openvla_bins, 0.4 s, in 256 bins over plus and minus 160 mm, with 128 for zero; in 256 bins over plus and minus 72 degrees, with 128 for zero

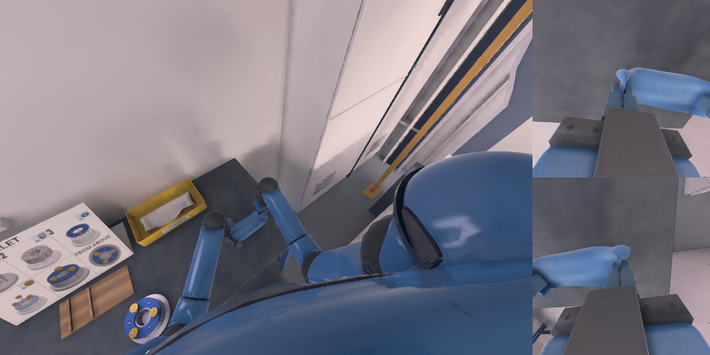R -17 167 900, -11 59 80, 80 -43 42, 6. L -161 258 833, 4 49 87, 78 -56 28, 9. Base. Camera 906, 0 -58 -81

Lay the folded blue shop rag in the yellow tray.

96 104 111 133 127 129 12 96 103 111 131 124 130 16 128 128 128
